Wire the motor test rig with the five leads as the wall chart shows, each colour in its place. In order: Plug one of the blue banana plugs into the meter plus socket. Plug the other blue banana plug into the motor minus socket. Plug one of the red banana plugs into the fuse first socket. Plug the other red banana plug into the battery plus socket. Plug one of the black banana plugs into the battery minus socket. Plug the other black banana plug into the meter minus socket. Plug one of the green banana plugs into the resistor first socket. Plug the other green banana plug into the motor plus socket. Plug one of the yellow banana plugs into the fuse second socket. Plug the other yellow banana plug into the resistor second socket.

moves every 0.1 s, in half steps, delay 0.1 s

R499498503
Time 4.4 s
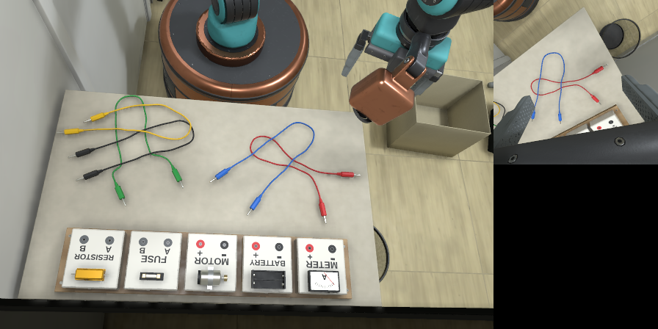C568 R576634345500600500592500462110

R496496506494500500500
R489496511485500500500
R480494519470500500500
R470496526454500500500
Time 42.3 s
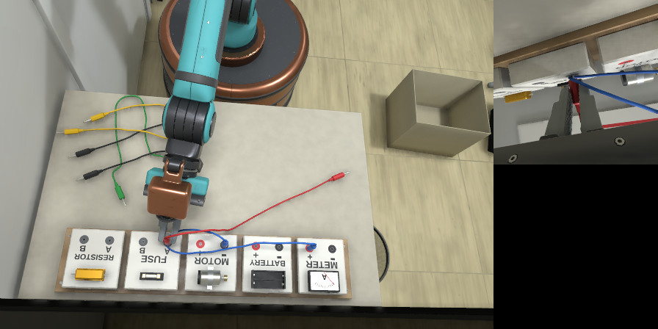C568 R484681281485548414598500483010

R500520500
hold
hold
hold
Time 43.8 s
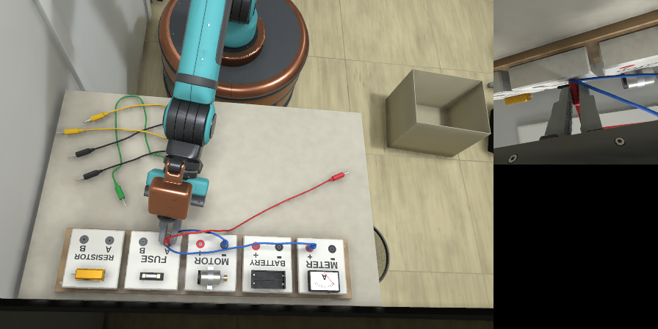C568 R484682281485547413598500483010

hold
hold
hold
R498502502
R498508502502500500500
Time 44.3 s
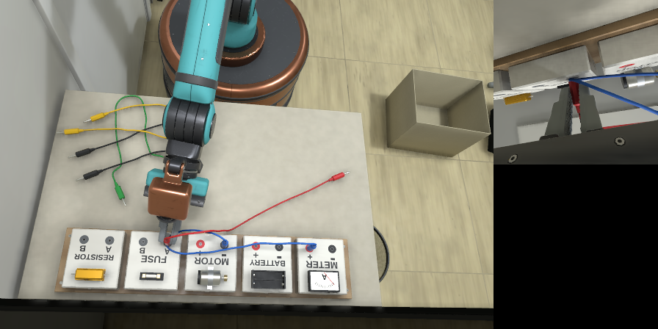C568 R484682281485548414599500483010

R498510502
hold
R498506502
R498502502502500500500
hold
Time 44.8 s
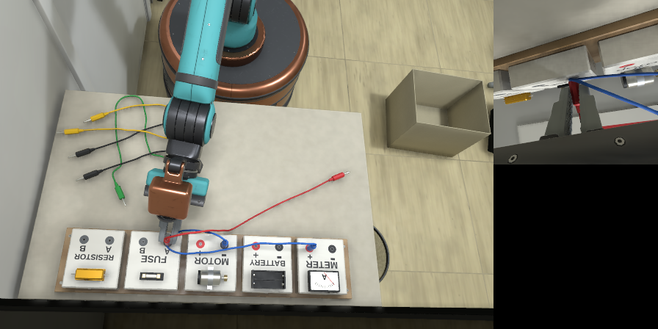C568 R484682281485547413599500483010

hold
hold
R499494504500500500500
R499488504
R499486504498500500500
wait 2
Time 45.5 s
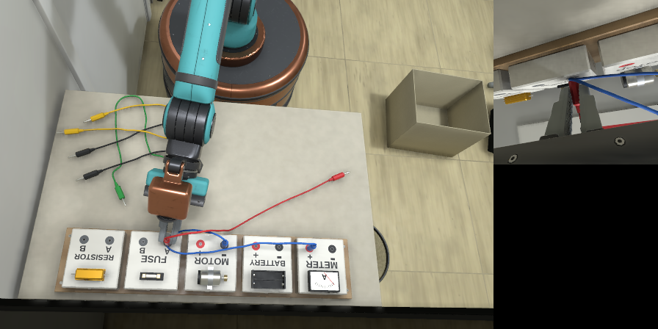C568 R484681281485548413599500483010

hold
hold
hold
R499484504
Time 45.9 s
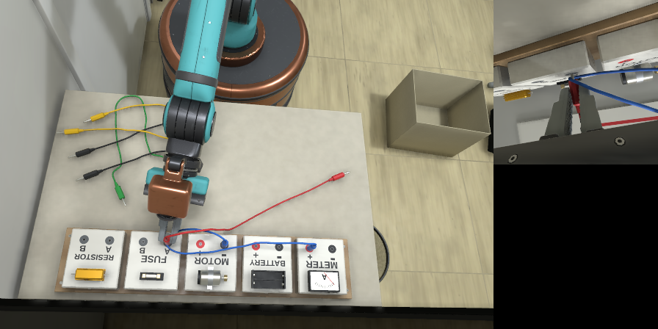C568 R484680281485547413599500483010

R498474502502500500500
R498466502
R498468502502500500500
R500478502
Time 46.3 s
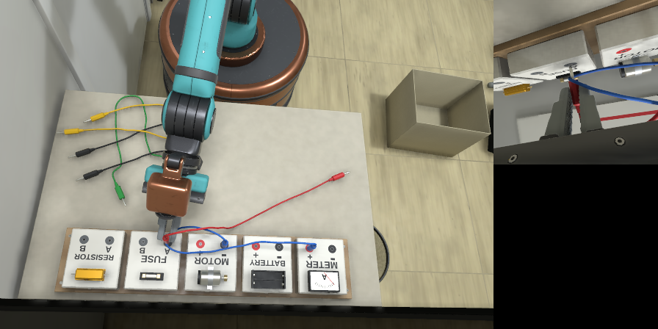C568 R484677281485547413599500483010

hold
hold
hold
hold
R500488502
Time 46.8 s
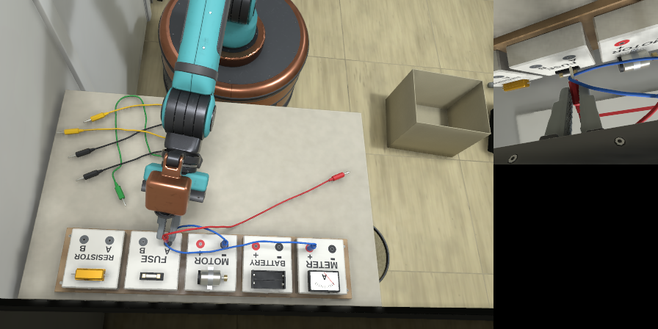C568 R484675281485548413599500483010

R501478504
R504462510
R507450517
R513438526500498500500
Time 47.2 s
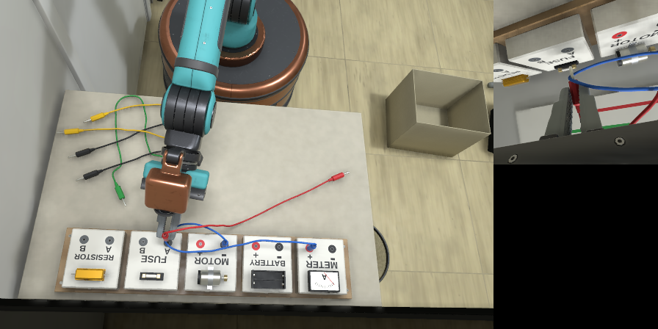C568 R484671282485548413599500483010

R518434531
R525434538500498500500
R527440542500496500500
R524452539
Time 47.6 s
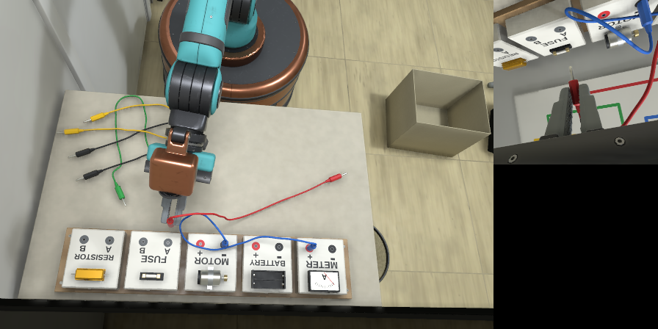C568 R487661287486548413599500484010

R519462531
R513478520
hold
hold
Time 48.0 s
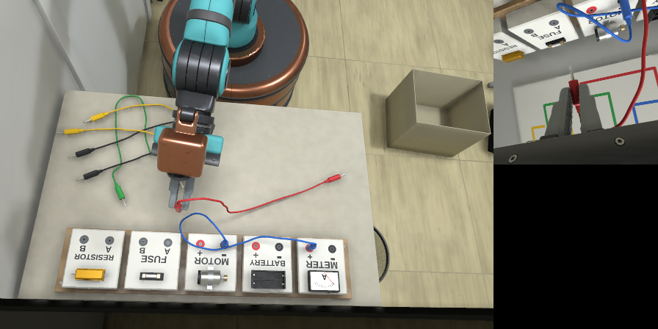C568 R490656291487548413599500485010

hold
R500496502
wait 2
R491504491
R481516481498502500500
R471536466498504500500
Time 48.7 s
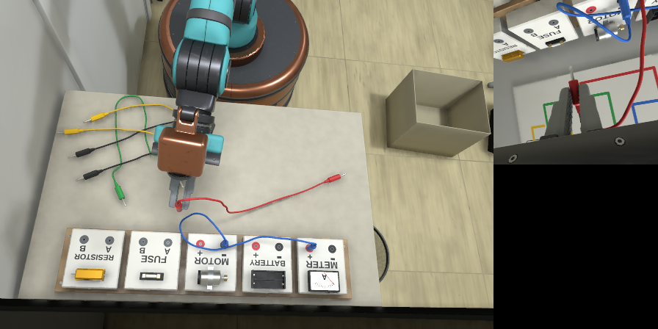C568 R490656291487548413599500485010

R467554458
R471570458
R480576463500502500500
R488568474
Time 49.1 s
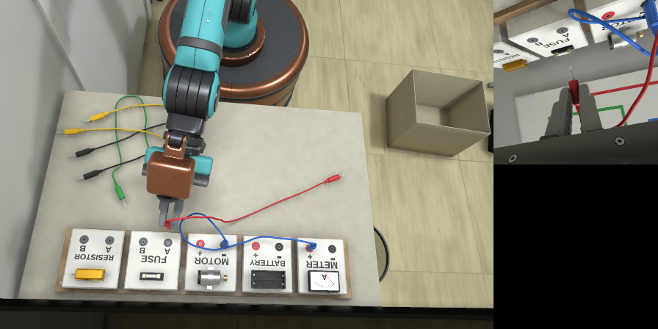C568 R485666284485547413599500483010

R495552485
R499532494
hold
hold
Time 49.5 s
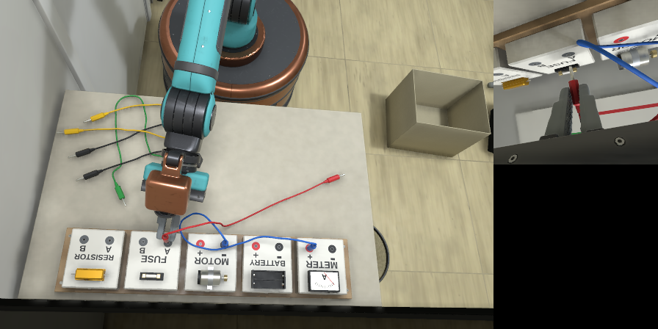C568 R484674281485548413599500483010

hold
hold
R500506500
R500514500
R500518502
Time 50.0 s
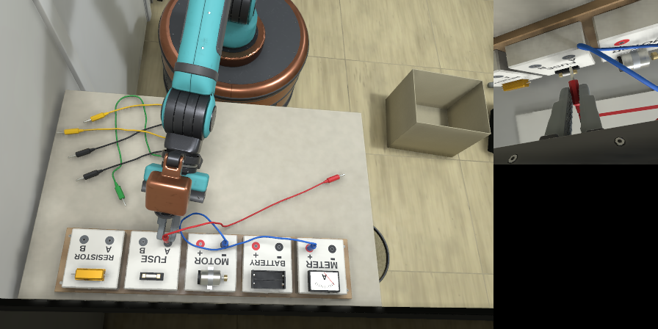C568 R484675281485548413599500483010

R500520502
R500518502
R500520502
R500522500
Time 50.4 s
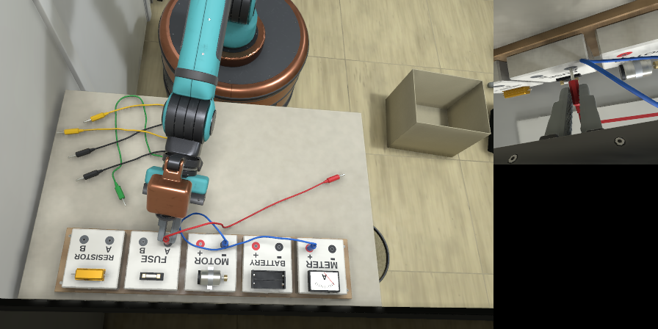C568 R484679281485548413599500483010

R500524500502500500500
R500524500504500499500
R500522500
R500520500
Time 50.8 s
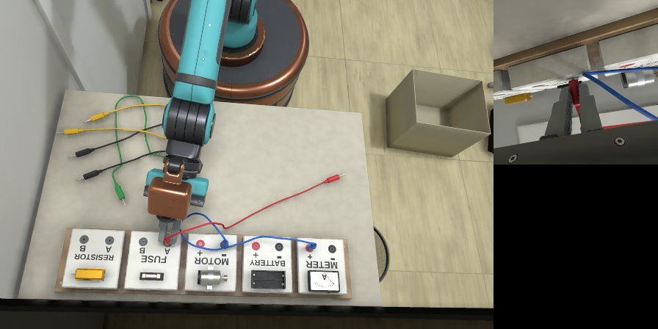C568 R484682281485548414599500483010

hold
hold
R500506500504500499500
R500498502502500500500
R500496502
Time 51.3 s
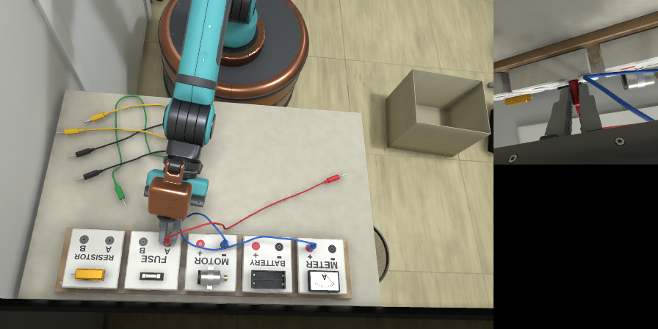C568 R484682281485547413599500483010

hold
hold
R500496502500500500515
hold
hold
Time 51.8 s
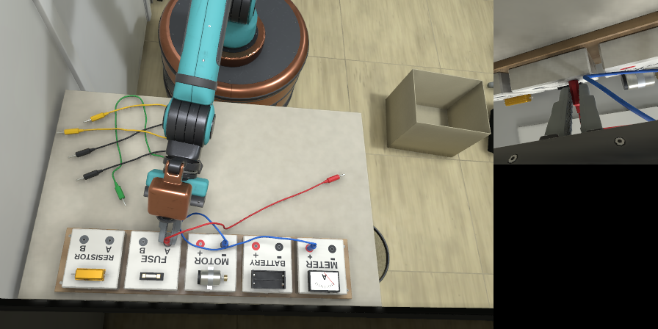C568 R484682281485548413599500483016

hold
R503488508498498500500
R507476519
R517456540496498501500
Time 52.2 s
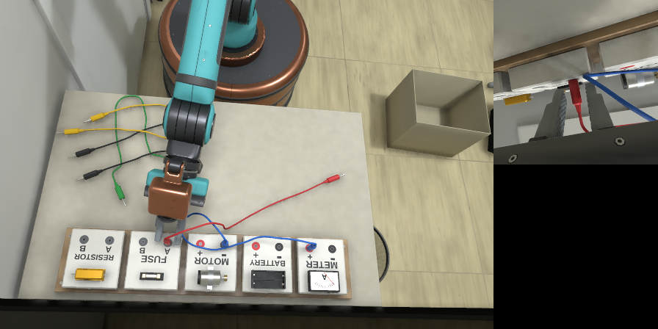C568 R484682281485547413599500483025

R530438560498498500500
R539434566500496500500
R540442562504496499500
R539454553506496499500
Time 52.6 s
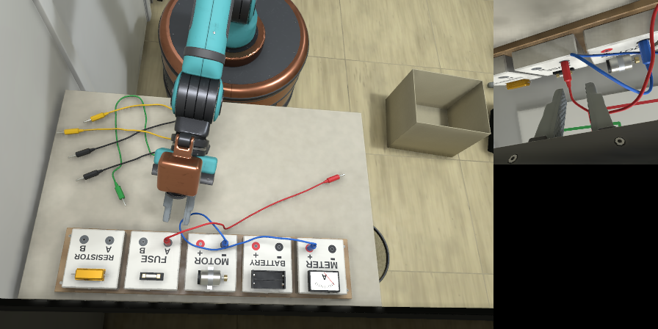C568 R489673290486546412599500485025

R537460547506496499500
R539464545506494497500
R548458552508494499500
R568448572512490498500
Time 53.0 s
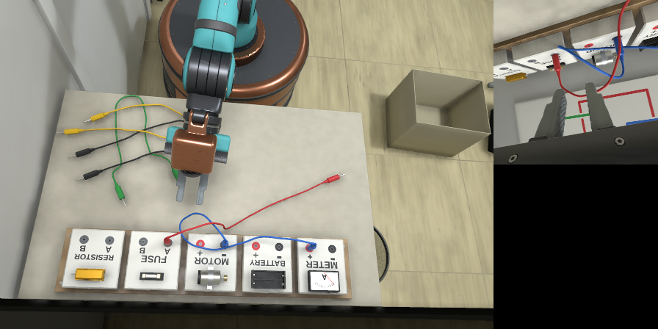C568 R495666298489549414599500487025

R592434591516486498500
R608430607520484498500
R618436610522482498500
R622446612526480498500
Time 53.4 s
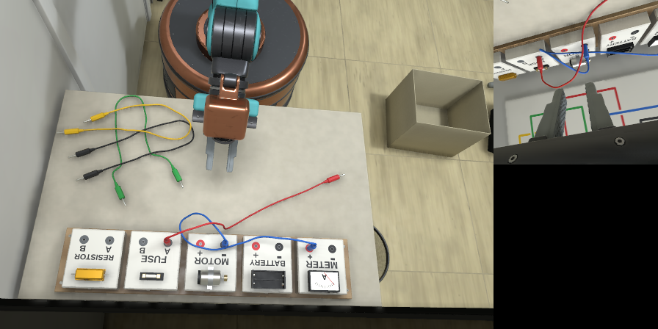C568 R509657312495557418600500494025

R621462607530480499500
R612482596532480499500
R593502579530484500500
R564520553524488501500
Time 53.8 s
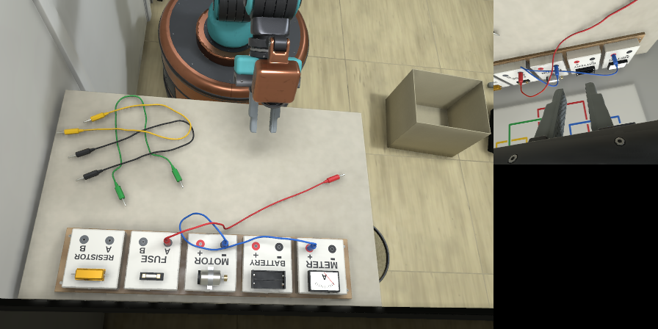C568 R528651329503569428600500505025

R536526532516492501500
R517520515
hold
hold
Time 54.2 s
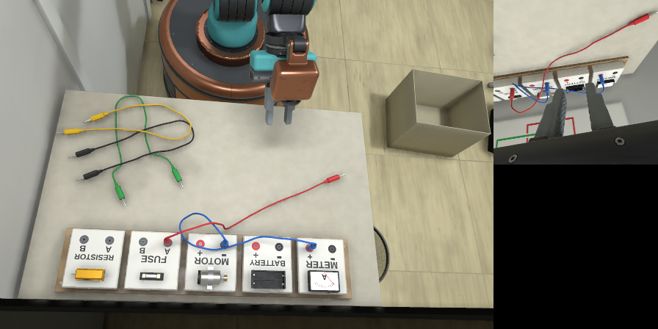C568 R535655334506575434600500509025

hold
R508504497507508491500
R519508492516516481500
R533514487529530466500
R543518485541542454500
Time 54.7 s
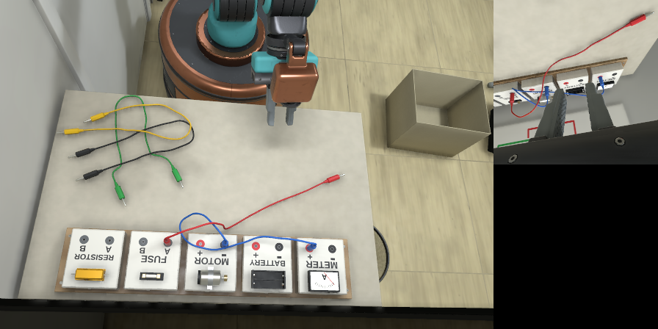C568 R536656333507577437600496506025

R552520483555556445500
R559522485565564440500
R563522486572570442500
R563522486578572444500
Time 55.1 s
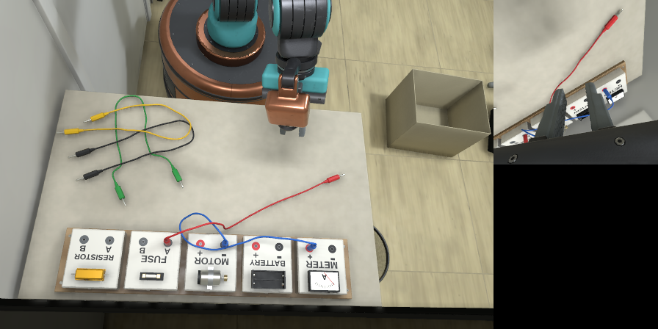C568 R544660330516589457592471473025

R562524487584570452500
R559528488589568457500
R555530489584560466500
R547532488577550474500
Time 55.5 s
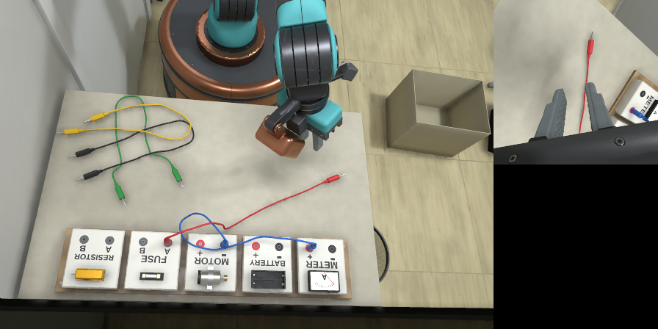C568 R554664328532594490562471427025

R537530491560534482500
R527526492542520491500
R517516497522510495500
hold
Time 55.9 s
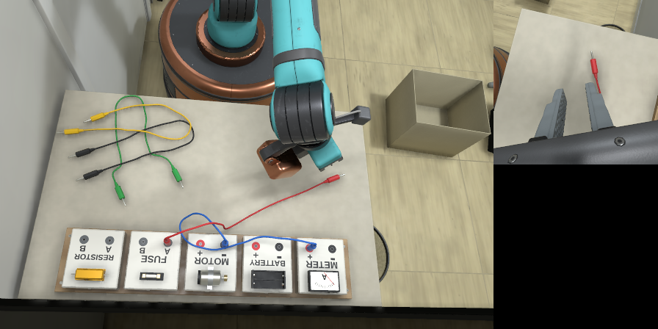C568 R561669326544589515540496409025

R502502501
hold
hold
hold
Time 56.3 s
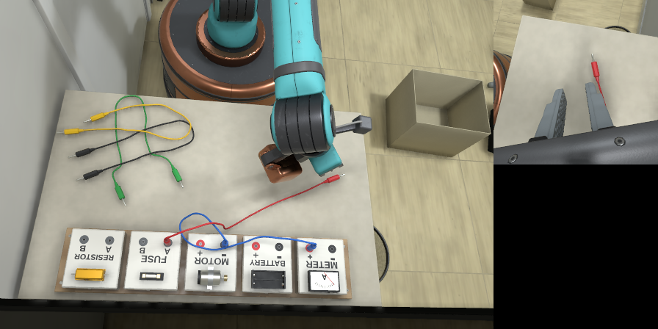C568 R562671325545588518539500408025

hold
R509516495
R519536486
R531558478
R537568474
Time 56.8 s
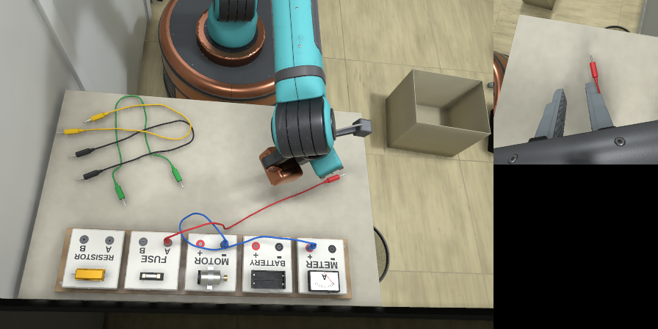C568 R563673324545588518539500408025

R540576478
R540580482
R535568493
R528554501
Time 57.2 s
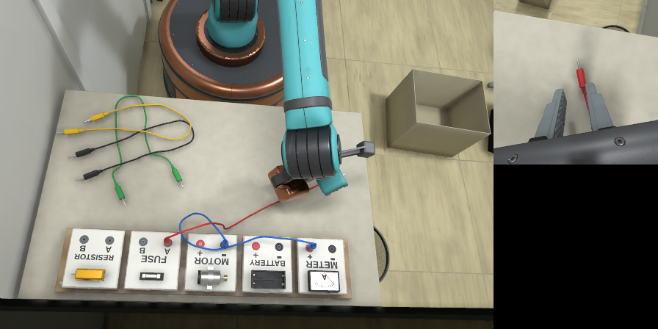C568 R570686320544588519539500408025

R519536506
R512522507
R507512503
R503506503
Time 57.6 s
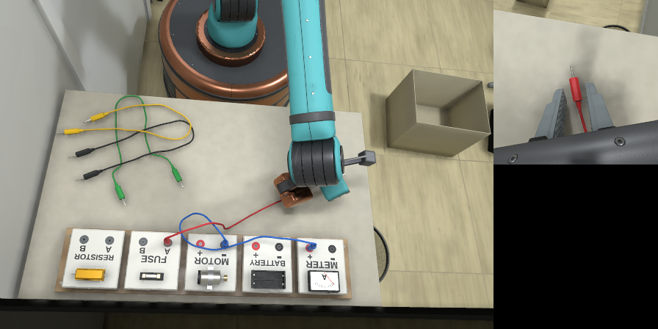C568 R574694320544588519539500408025

R501502503
hold
hold
R499498502500500500475
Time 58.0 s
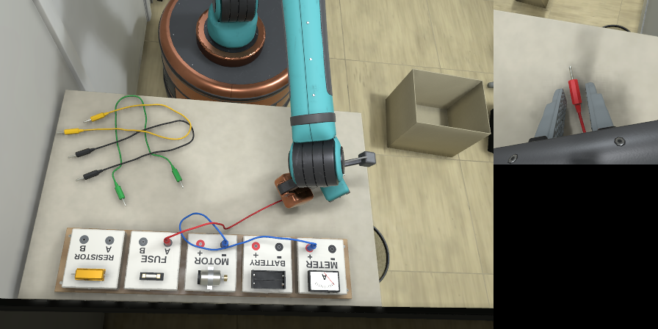C568 R574695320545588518539500408025

hold
hold
hold
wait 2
R499478508498500499500
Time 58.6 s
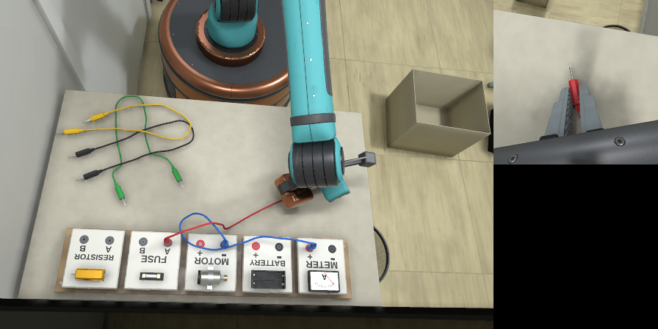C568 R574695320545588519539500408010

R496456514494500498500
R489422521488502497500
R476396527482504497500
R453374528475506498500
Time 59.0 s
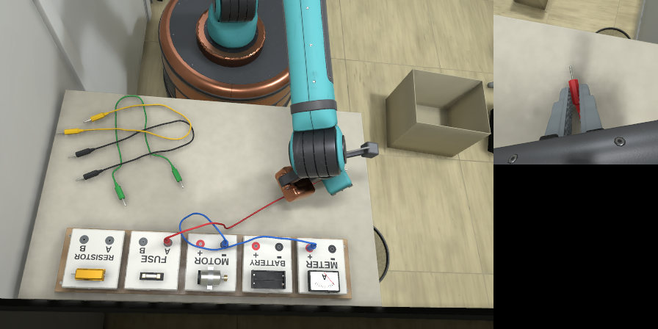C568 R573687322546588515538496408010

R432366524467506501500
R415378513447498509500
R406400499425486520500
R405428485409474534500
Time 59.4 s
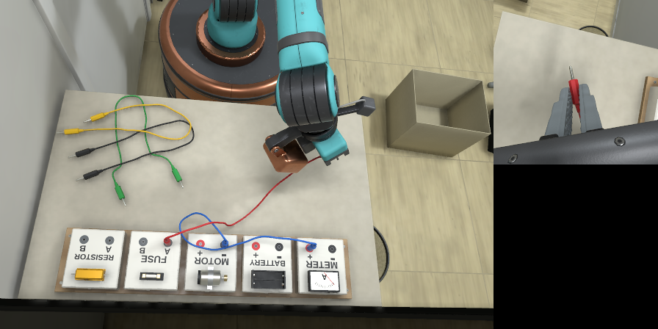C568 R562667325544590495537477410010

R405450472403468544500
R410472460406462556500
R415488451411460563500
R423502442416456570500
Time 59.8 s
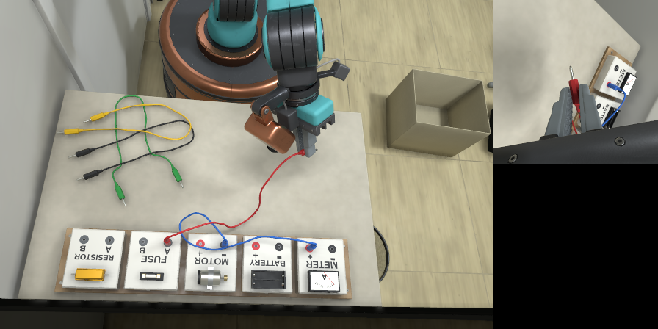C568 R547660320527585455561449440010

R428514435422456575500
R434526425427456581500
R441538416433458583500
R450550402442460581500
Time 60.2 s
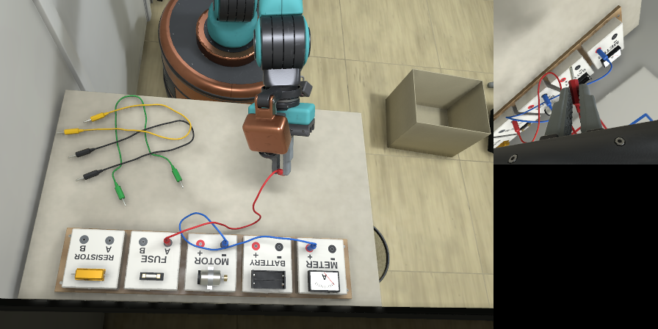C568 R535662309510567426591464480010

R459558391453464571500
R470558386470474549500
R479554391485486526500
R487536410
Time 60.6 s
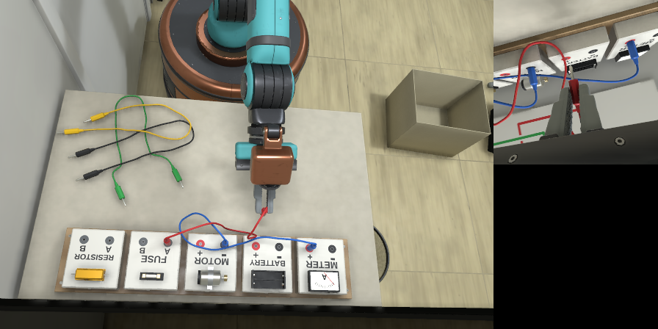C568 R529672291503549413600497502010

R492522434
R495508462
R499500482500500500500
hold
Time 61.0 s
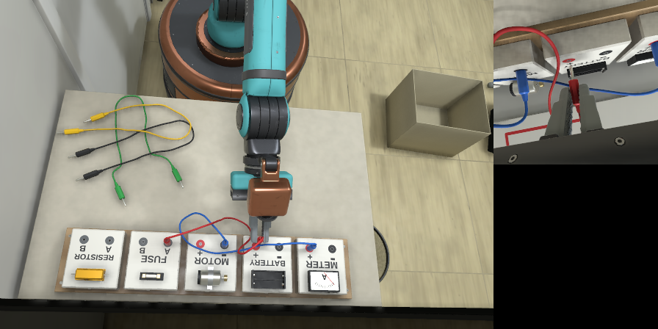C568 R528676280503548412600500503010

hold
hold
R500500502
R498504502
R498508502
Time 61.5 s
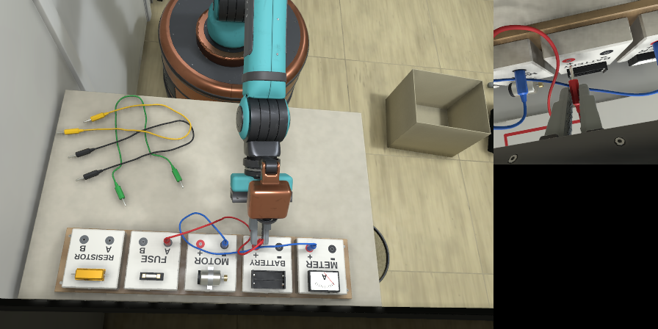C568 R528676280503548413600500503010

R498514502
R500518502
R500520502
R500522502502500500500
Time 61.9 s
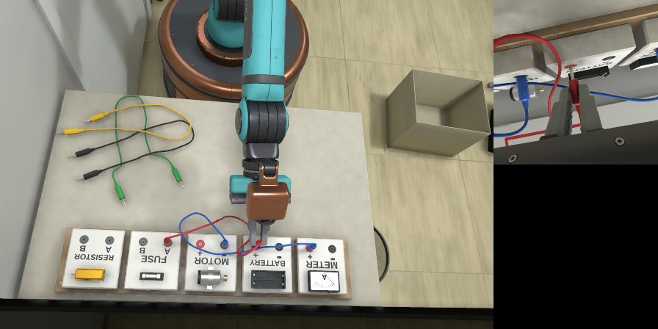C568 R527678280503548413600500503010

R500522502
R500524502
R500522502
R500522500504500500500
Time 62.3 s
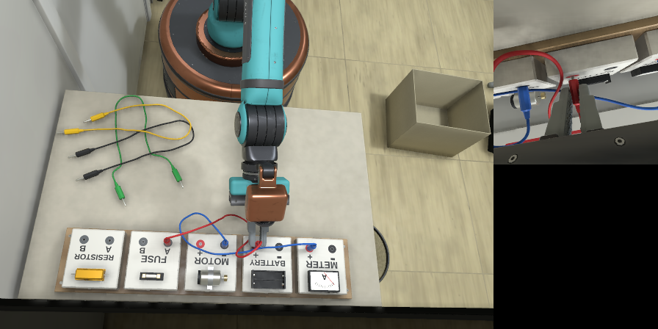C568 R527681280503548412600500504010

hold
hold
hold
R500504502504502500500
R500498502502502500500
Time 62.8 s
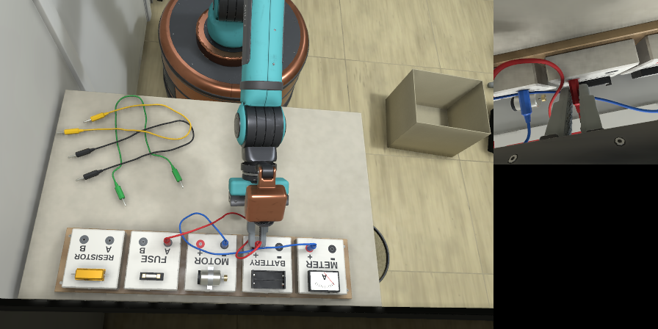C568 R527682280503548412600500504010

R500496502
hold
hold
hold
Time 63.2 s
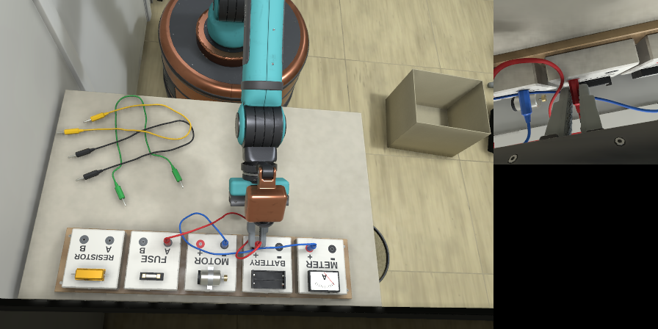C568 R527682280503548413600500503010

hold
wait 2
R500494502
hold
hold
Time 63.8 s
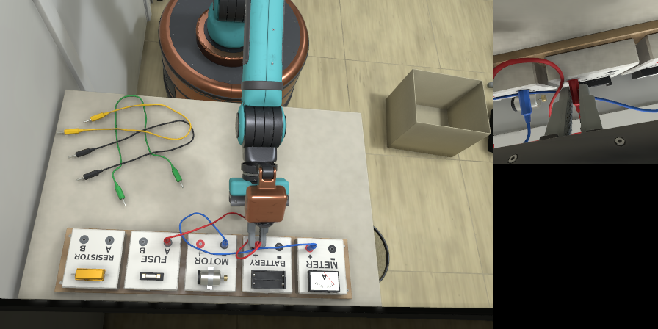C568 R527682280503549413600500503010

hold
hold
R500494502498500500515
hold
hold
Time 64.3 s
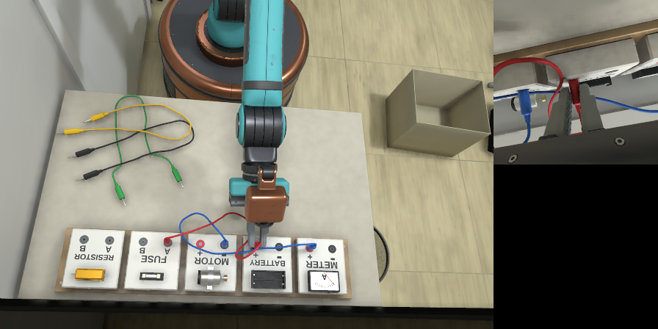C568 R527682280503549413600500503022

hold
R502492512
R501484528
R498468554498500500500
